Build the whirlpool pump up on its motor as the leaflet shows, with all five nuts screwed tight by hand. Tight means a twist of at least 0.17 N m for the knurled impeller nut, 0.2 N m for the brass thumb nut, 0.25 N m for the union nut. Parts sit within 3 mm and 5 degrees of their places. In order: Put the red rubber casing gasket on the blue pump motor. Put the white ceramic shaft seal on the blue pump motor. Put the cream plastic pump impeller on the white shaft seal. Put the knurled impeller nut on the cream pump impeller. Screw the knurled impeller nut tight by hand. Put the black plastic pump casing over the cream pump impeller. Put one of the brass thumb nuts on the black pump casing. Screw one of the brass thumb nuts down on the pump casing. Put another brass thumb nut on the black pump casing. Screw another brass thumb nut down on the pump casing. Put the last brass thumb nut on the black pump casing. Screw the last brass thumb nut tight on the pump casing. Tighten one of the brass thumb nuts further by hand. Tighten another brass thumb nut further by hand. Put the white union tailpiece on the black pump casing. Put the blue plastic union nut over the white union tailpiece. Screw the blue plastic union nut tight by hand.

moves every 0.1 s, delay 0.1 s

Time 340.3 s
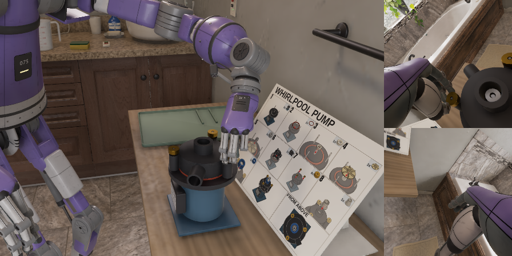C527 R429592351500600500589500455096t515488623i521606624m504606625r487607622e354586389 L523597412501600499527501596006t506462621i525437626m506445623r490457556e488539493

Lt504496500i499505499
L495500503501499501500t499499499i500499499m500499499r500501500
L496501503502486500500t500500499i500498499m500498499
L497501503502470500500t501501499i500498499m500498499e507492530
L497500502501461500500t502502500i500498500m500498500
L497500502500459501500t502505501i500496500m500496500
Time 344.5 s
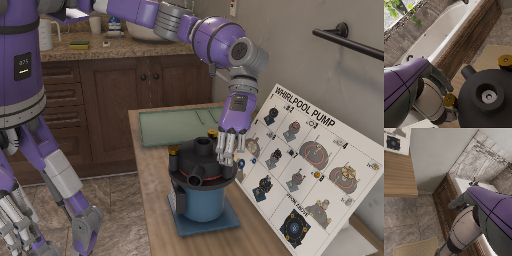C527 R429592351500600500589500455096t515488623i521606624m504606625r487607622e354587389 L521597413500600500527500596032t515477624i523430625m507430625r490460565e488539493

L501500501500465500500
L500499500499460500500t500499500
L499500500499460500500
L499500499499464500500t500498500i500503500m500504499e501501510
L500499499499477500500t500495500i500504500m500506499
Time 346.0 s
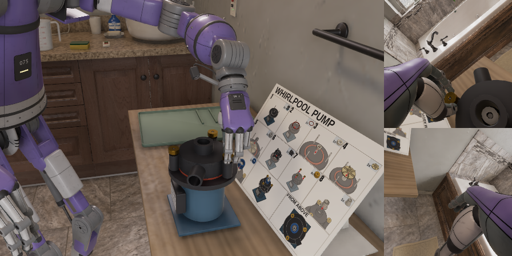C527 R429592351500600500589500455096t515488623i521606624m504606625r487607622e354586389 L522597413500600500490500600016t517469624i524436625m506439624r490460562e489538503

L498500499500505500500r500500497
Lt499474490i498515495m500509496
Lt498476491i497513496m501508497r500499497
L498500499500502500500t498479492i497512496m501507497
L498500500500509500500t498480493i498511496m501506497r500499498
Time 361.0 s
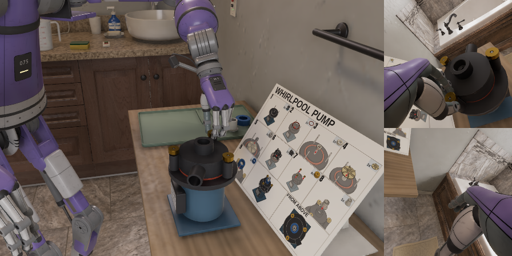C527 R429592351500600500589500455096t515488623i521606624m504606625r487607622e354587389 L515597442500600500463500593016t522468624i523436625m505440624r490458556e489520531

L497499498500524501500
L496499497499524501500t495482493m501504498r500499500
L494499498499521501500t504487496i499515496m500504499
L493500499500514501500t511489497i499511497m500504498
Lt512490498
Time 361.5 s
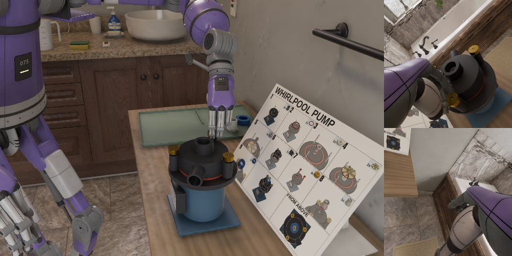C527 R429592351500600500589500455096t515488623i521606624m504606625r487607622e354587389 L516597441501600499501501600005t504460621i523437625m506443623r490457556e490524529

Lt511491498i499509497m500502499
Lt511493499i499508498m500501500
Lt510494499i499507498m500499500
Lt510500501i499503499m500496501r500502503
Lt508508502i500498500m500490502r500501505
Lt508512502i500495500m500489502r500503507
L495501501t509511502i500495500r500501506
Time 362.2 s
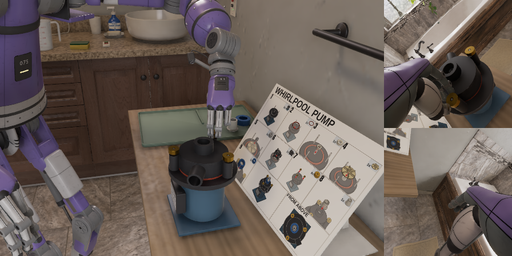C527 R429592351500600500589500455096t515488623i521606624m504606625r487607622e354587389 L515597441501600499506501600012t505465622i524436625m506439624r490458559e490525529

Lt509507501r500501505
Lt505503501
Lt501500500
L500500500500495500500e501491499
L500500500501485500500e501481500
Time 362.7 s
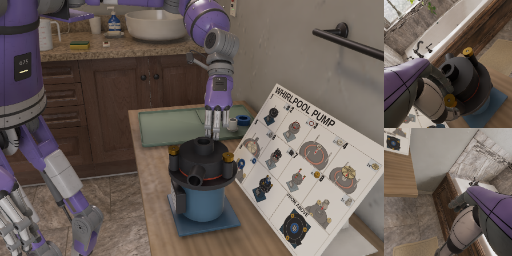C527 R429592351500600500589500455096t515488623i521606624m504606625r487607622e354587389 L514597441500600500506500600031t517477625i524431625m506431625r490460566e489525529

L501500500501476500500t499499500
L500500500500473500500
L499500500500471500500e499494504
L499500500500471500500e498512508
L500500500500469500500
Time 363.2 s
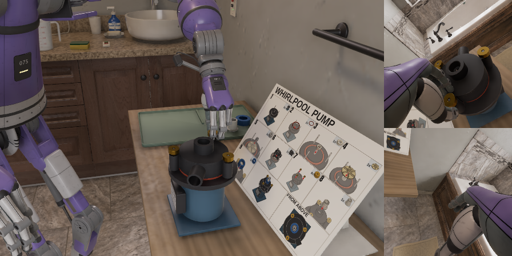C527 R429592351500600500589500455096t515488623i521606624m504606625r487607622e354587389 L514597441500600501469499595029t515475624i524431625m506431625r490460566e490517529

L501499500500464500500
L501499499499459499500t500498500i500502500m500502500
L501500499499470499500t500495500i500505500m500505500
Lm500505500
Lt500495500i500505500m500505500
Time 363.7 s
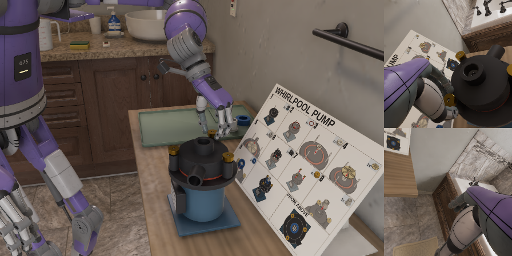C527 R429592351500600500589500455096t515488623i521606624m504606625r487607622e354587389 L514597441500600500421500562025t515473624i524433625m506434625r490460566e490525528

L501500500500501500500t500499500i500501500m500501500
L500500500500508500500t501488496i499505498m500505497r500500499
L500500500500517500500t502475491i498511496m500511495r500500497
L501500500500522500500t503470488i498513495m499513494
L500499500500523500500t502471488i498513495m499513494r500500497
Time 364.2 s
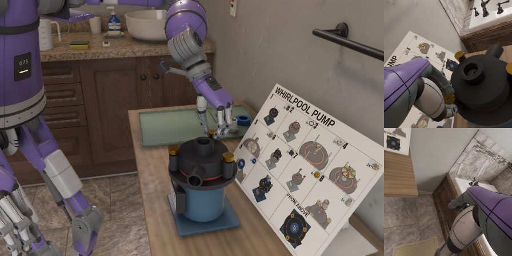C527 R429592351500600500589500455096t515488623i521606624m504606625r487607622e354587389 L514597441500600500427500569018t516470624i523437625m506437625r490459564e489524530

L500499499500523500500i498514495m500513494r500500497
L500499499500524500500t499474490i498513496m501511495
L499499499500523500500t497474490r500500497
L498500499500524500500t494474490
L498500499500524500500t492476490m500509496r500499497
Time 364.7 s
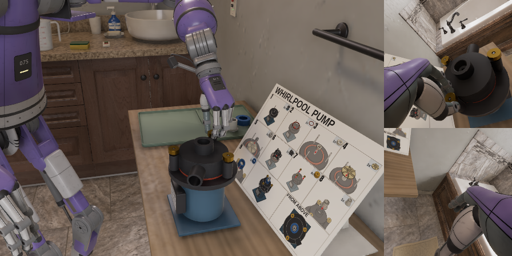C527 R429592351500600500589500455096t515488623i521606624m504606625r487607622e354587389 L515597442500600500460500592015t522468624i523437625m506440624r490459560e489521531

L498499499500524500500t489478492i499513496m500508497
L499499500500524500500t489479492i499511496r500499498
L500499500499524500500t488480492i499509497r500499499
L501500500499516500500t487482493i499507498m500508497
L501500500500508500500t486482493i500506498m500509496r500499499
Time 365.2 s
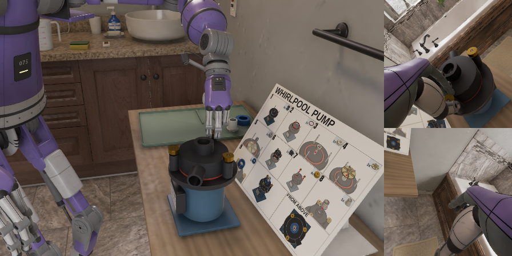C527 R429592351500600500589500455096t515488623i521606624m504606625r487607622e354587389 L514597441500600500499500600014t523468624i523439624m505438625r490458557e489524529

Lt487483494
L504499500t487484494i500503499
Lt494488496i500501500m500508497
Lt496495499m500503499
L505500500500498500500t500501500i500499500m500499500e501495497
L504500500501488500500e501485499
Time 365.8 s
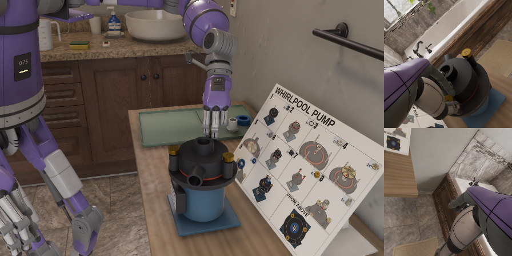C527 R429592351500600500589500455096t515488623i521606624m504606625r487607622e354587389 L513597441500600500506500600013t522468624i524442624m505437625r490457556e489525529

L504500501501477499500t498501500i500498500m500498500e501477501
L502500502501472499500t497502500i500498500m500498500e500479502
L501500502500470500500t497503500i500496500m500496500e499492505
L500500500500470500500t497503499e498510507
L500502500500468500500i499498499
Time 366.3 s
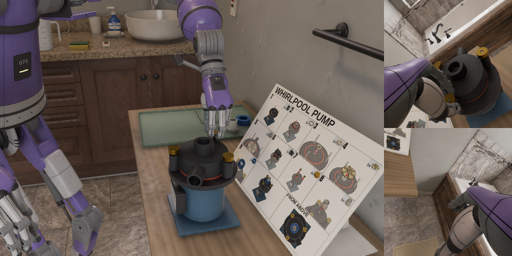C527 R429592351500600500589500455096t515488623i521606624m504606625r487607622e354586389 L514597441500600500471499596021t521472624i524437624m505434625r490457556e490518529

L501499500500463500500t500501500
L501499500500459499500t495501501i500498501m501501500r500502508
L501499499499469499500t495498501i500501502m501505500r500503511
L500500499t496497500i500503501r500502509
Lt499495500i500504500m500505500
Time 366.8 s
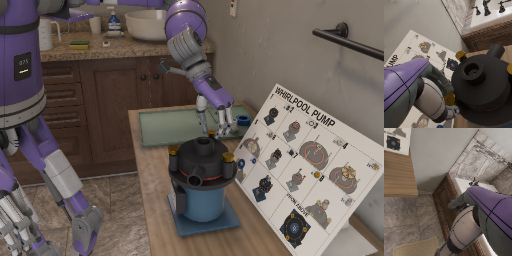C527 R429592351500600500589500455096t515488623i521606624m504606625r487607622e354587389 L514597441500600500422500562025t516473624i524434625m506434625r490460563e489525529

L500500500501501500500t500496499i500501499m500501499
L500500500501508500500t501483495i499507498m500507497r500500498
L500500500500516500500t502472489i498513495m499513494r500500497
L501500500500521500500t503468487i498515495m499515493r500500497
L500500500500523500500i498515495m499515493r500500497
